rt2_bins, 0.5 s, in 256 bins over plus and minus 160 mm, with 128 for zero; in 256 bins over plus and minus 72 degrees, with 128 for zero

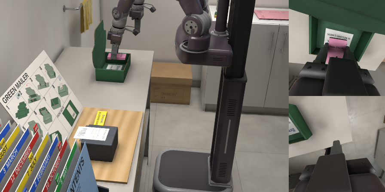R 376 -249 148, 1 0 -100, -8 -100 0, 0. L 455 21 109, 15 -3 -99, 5 -100 4, 54. Base. Camera 98 1845 881, 10 -87 -48, -99 -12 2

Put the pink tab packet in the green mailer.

0 128 128 128 128 128 128 255 131 120 124 128 127 125 119 128 128 128
